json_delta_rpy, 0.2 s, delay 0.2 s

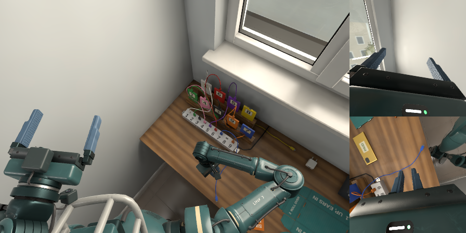R 275 -308 154, -28 -21 -94, -54 84 -3, 21. L 322 -1 802, 97 -20 -11, 22 95 21, 110. Base. Camera 120 -249 1142, 43 8 -90, -13 -98 -15

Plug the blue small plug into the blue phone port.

{"right": {"position": {"x": -15.4, "y": 1.9, "z": -21.3}, "rotation": {"roll": -1.3, "pitch": 4.9, "yaw": -12.2}}}
